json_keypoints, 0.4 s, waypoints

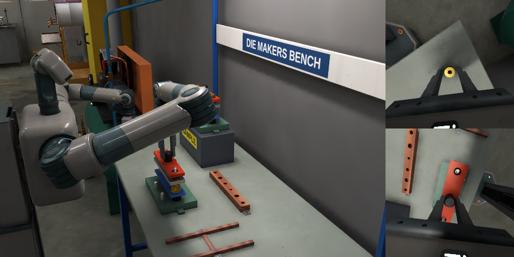R 460 6 186, 0 -1 -100, -99 -12 0, 33. L 412 554 17, 0 0 -100, 39 92 0, 49. Base. Camera 90 -1334 832, 31 88 -36, 94 -34 -2
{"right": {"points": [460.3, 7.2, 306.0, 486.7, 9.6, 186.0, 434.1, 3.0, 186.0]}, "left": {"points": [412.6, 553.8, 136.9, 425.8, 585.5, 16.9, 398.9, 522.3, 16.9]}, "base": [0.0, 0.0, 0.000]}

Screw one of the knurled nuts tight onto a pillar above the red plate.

{"right": {"points": [460.3, 6.5, 296.8, 470.0, 6.7, 176.8, 450.2, 4.2, 176.9]}, "left": {"points": [412.8, 553.9, 135.5, 426.1, 585.6, 15.5, 399.3, 522.3, 15.5]}, "base": [0.0, 0.1, 0.000]}
